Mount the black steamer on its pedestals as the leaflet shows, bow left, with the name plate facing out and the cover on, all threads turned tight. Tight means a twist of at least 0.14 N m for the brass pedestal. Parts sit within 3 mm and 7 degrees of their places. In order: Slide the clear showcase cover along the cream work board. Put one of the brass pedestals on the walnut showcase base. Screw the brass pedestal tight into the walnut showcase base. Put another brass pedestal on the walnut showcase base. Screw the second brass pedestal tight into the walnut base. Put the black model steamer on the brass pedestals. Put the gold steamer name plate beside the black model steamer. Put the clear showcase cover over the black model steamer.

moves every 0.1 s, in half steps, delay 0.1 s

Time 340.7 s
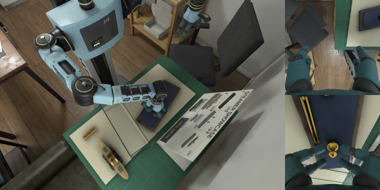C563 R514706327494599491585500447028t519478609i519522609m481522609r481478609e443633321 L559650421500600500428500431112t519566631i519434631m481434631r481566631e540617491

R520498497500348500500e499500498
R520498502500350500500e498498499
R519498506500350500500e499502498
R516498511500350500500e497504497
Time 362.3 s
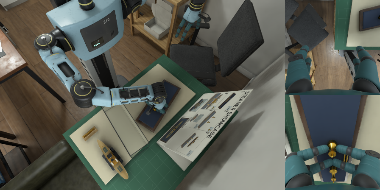C563 R519706334507599508425500566014t518485608i519515608m481506608r481494608e441636320 L559650421500600500428500431112t519566631i519434631m481434631r481566631e540618491

R506502479501652498500t500506497i500492495m500493495r500507495e502490501
R500502477500654500500e503492503
R496502478500654500500t500506496i500490494m500492494r500508494e505492506
R492502479500654500500e505492506
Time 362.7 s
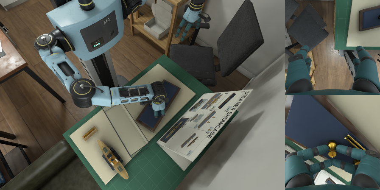C563 R521706330510599500501500600014t519485608i519515608m481505608r481494608e441635320 L559650421500600500428500431112t519566631i519434631m481434631r481566631e540618491

R487500480501654498500t500507496i500489493m500491493r500509493
R482500482501654498500
R479502486500652500500t500508495i500488492m500490492r500510492
R476502491498652499500e509498507
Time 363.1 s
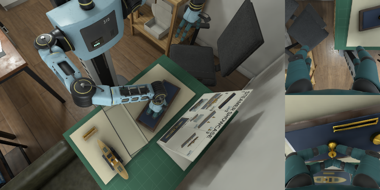C563 R519706327507599492577500564014t519485608i519515608m481505608r481495608e441634320 L559650421500600500428500431112t519566631i519434631m481434631r481566631e540618491

R474502495498654499500t500509494i500487491m500489491r500511491e507498506
R473500501498654499500e509498507
R474502505500654500500i500486490m500488490r500512490e509504507
R476502510500654500500e508500509
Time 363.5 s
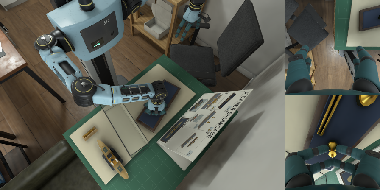C563 R515706326498599490599500483014t519485608i519515608m481505608r481495608e442634321 L559650421500600500428500431112t519566631i519434631m481434631r481566631e540618491

R477502514500654500500t500510493i500485489m500487489r500513489
R482502518500652500500
R486502521500652500500t500511492i500484487m500486487r500514488
R491502523500652500500e503510503
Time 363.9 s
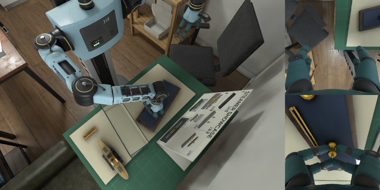C563 R512706328491599495551500414014t519485608i519515608m481505608r481495608e443634322 L559650421500600500428500431112t519566631i519434631m481434631r481566631e540617491

R495502524500654500500t500512492i500483487r500514487e503506503
R500502523502654501500i500482486m500485486e502506501
R506502523502654501500e501502502
R509502519502644501500
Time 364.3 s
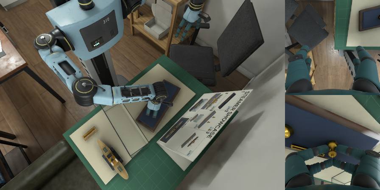C563 R512706332491600503468500405014t519485608i519515608m481505608r481495608e442635322 L559650421500600500428500431112t519566631i519434631m481434631r481566631e540617491

R510502515502626501500
R507502510502594501500
R505502506502556501500
hold
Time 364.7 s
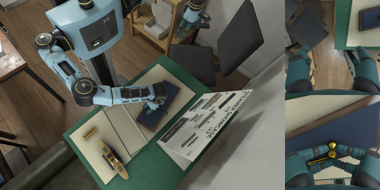C563 R514706334494599509416500445014t519485608i519515608m481505608r481495608e442635321 L559650421500600500428500431112t519566631i519434631m481434631r481566631e540617491

R498502501500508500500
hold
hold
hold
Rt500509494i500486490m500488490r500511490
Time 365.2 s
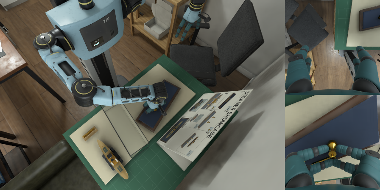C563 R514706335495599509413500451014t519485608i519515608m481505608r481495608e442635321 L559650421500600500428500431112t519566631i519434631m481434631r481566631e540617491

R496502501502496501500t500503498i500495497m500496497r500504497
R496502501500494500500t500499500i500501500m500501500r500499500
R496500499500486500500t500497500i500504500m500503500r500497500
R492500498500462500500t500494500i500506500m500505499r500495499
R489496495502432501500t500490501i500510501m500514500r500486500
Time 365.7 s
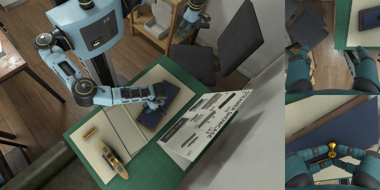C563 R514707334494599509415500448017t519484608i519516608m481507608r481493608e442636321 L559650421500600500428500431112t519566631i519434631m481434631r481566631e540617491

R486496490500400500500t500492501i500505501m500514501r500486501
R485496485500376500500t500498501i500502501e505494504
R489498480500362500500e507494504
R492498479500354500500t500503500e505494504
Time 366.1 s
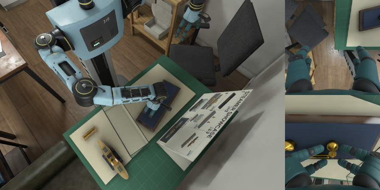C563 R512706333491599504456500410030t519476609i519523609m481521609r481480609e442636321 L559650421500600500428500431112t519566631i519434631m481434631r481566631e540617491

R496498478500352500500e505492504
R500496477500350500500t500501500
R506498479500350500500
R509498482500348500500
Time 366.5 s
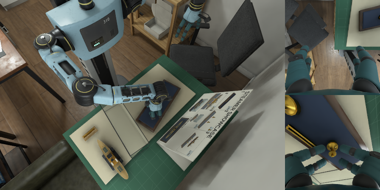C563 R512706329490599496537500407028t519478609i519522609m481522609r481478609e443634322 L559650421500600500428500431112t519566631i519434631m481434631r481566631e540617491

R513500485500348500500e502494501
R516500488500350500500
R519498493498350499500
R520498497498350499500
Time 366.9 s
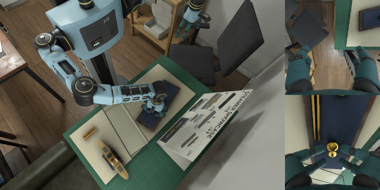C563 R515706326496599491594500466028t519478609i519522609m481522609r481478609e442633321 L559650421500600500428500431112t519566631i519434631m481434631r481566631e540617491

R520498502498348499500
R519500507500348500500e497502497
R516500511500350500500e497502497
R515498515500350500500e499500498
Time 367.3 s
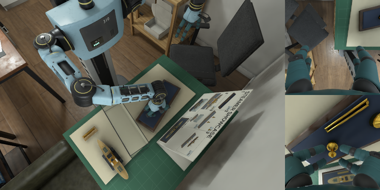C563 R518706327505599491587500549028t519478609i519522609m481522609r481478609e442634321 L559650421500600500428500431112t519566631i519434631m481434631r481566631e540617491

R510498517500350500500e497506497
R507498521500350500500e498508499
R502498521500350500500e498512499
R498498522501348498500e502508501
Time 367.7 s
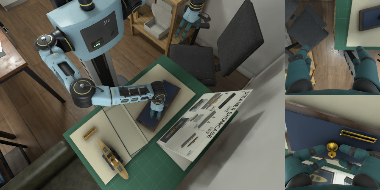C563 R521706330510600498521500598028t519478609i519522609m481522609r481478609e441634320 L559650421500600500428500431112t519566631i519434631m481434631r481566631e540618491

R491500523501348498500
R488498521501348498500
R484500518500350500500
R481500515500352500500e507506506
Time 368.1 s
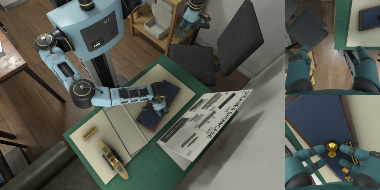C563 R520706333508599506440500580028t519478609i519522609m481522609r481478609e440636320 L559650421500600500428500431112t519566631i519434631m481434631r481566631e540618491

R480502511500362500500e509502507
R479502507500378500500
R484502504500416500500
hold
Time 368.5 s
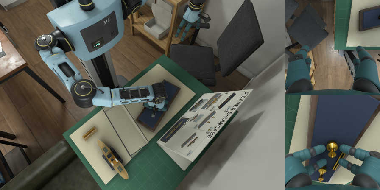C563 R517707335501599510401500517028t519478609i519522609m481522609r481478609e441637320 L559650421500600500428500431112t519566631i519434631m481434631r481566631e540618491

hold
hold
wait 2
Rt500505500i500495500m500495500r500505500
hold
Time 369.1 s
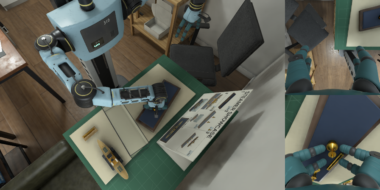C563 R516707335500599511400499505028t519478609i519522609m481522609r481478609e441637321 L559650421500600500428500431112t519566631i519434631m481434631r481566631e540618491

Rt500505500i500495500m500495500r500505500
Rt500505500i500495500m500495500r500505500
Rt501500500i500495500m500495500r500505500
Rt500499500i500497500m500495500r500505500
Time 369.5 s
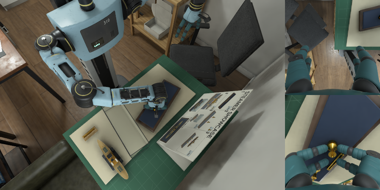C563 R516707335500599510400500505016t519484609i519516609m481516609r481484609e441637321 L559650421500600500428500431112t519566631i519434631m481434631r481566631e540618491

Ri500500499m500495500r500505500
Rm500495500r500505500
Rm500495500r500505500
Rm500495500r500505500
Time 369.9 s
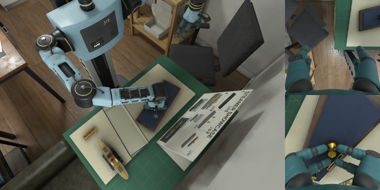C563 R516707335500599510400500505017t519482609i519516609m481510609r481490609e441637321 L559650421500600500428500431112t519566631i519434631m481434631r481566631e540618491

Rm500495500r500505500
Rt500502498i500497498m500497498r500502498
Rt500503498i500496498m500497497r500502497
Rt500504498i500495498r500503497
R500498500501514498500
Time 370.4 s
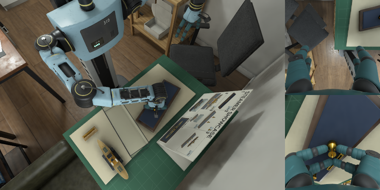C563 R516707335500599510400500505014t519484608i519515608m481506608r481493608e441637321 L559650421500600500428500431112t519566631i519434631m481434631r481566631e540618491

R504500499501540498500m500497498
R509500496500576500500t500503499i500495498r500504498
R512500493500608500500i500494497m500496497r500504497e500496500
R513502489500630500500m500495497r500505497e498494499
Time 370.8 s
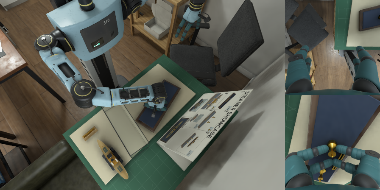C563 R517707335503599510405500530013t519485608i519514608m481506608r481494608e441637320 L559650421500600500428500431112t519566631i519434631m481434631r481566631e540618491

R513502485501640498500t500504498i500493496m500494496e501492498
R511502482501644498500i500492496r500506496
R506502479501646498500t500505497i500492495m500493495
R502502478500648500500i500491495r500507495
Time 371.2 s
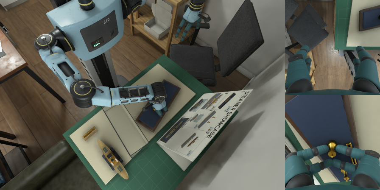C563 R520707333509599505454500589013t519485608i519514608m481506608r481494608e441636320 L559650421500600500428500431112t519566631i519434631m481434631r481566631e540618491

R498502477500648500500e503496503
R492502477500648500500t500506496i500490494m500492494r500508494e505494504
R487502480501646498500e503492503
R485504481501646498500t500507496i500489493m500491493r500509493e505490506
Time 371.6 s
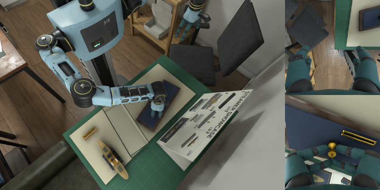C563 R521707329509599496534500594013t519485608i519514608m481505608r481494608e441635320 L559650421500600500428500431112t519566631i519434631m481434631r481566631e540618491

R480504484501646498500
R476504489498646499500t500508495i500488492m500490492r500510492
R475504493500646500500i500487491
R474504497500646500500t500509494i500486490m500489491r500511491e509504505
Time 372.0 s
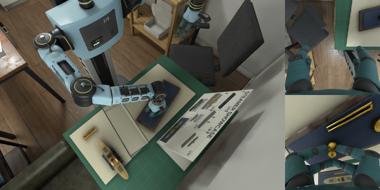C563 R518707326504599491592500539013t519485608i519514608m481505608r481495607e442634321 L559650421500600500428500431112t519566631i519434631m481434631r481566631e540617491

R474504503500648500500e510502507
R475504507499646502500i500485489m500488490r500512490e510502509
R476504510499646502500e508506509
R480506513499636502500t500510493i500484488m500487489r500513489e506506508
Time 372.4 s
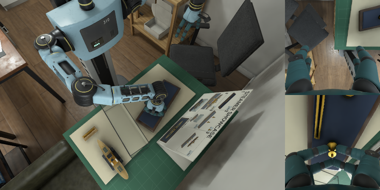C563 R514707326496599491591500458013t519485608i519514608m481505608r481495607e442634321 L559650421500600500428500431112t519566631i519434631m481434631r481566631e540618491

R483506514499622502500
R487506515499606502500t500511492i500483487m500486487r500513488
R490506514500592500500
R494506515500586500500t500512492i500482486r500514487
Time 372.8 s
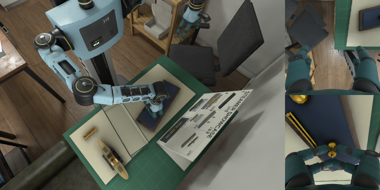C563 R512707328491599495544500410013t519485608i519514608m481505608r481495607e443634322 L559650421500600500428500431112t519566631i519434631m481434631r481566631e540617491

R494506513499582502500
R496506513499582502500e505506504
R496506513499582502500e505502504
R496506513502582501500e502502501
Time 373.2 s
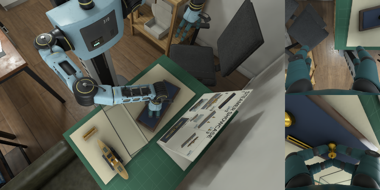C563 R512707330490599500500500400014t519485608i519515608m481505608r481495607e443635322 L559650421500600500428500431112t519566631i519434631m481434631r481566631e540617491

R496506513502580501500
R496504513502574501500
R497504512501566502500
R497504510501550502500
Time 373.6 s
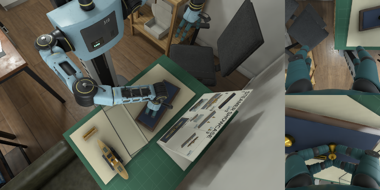C563 R512707332491600504458500409012t519485608i519514608m481505608r481495607e443635322 L559650421500600500428500431112t519566631i519434631m481434631r481566631e540618491

hold
R496504505
hold
hold
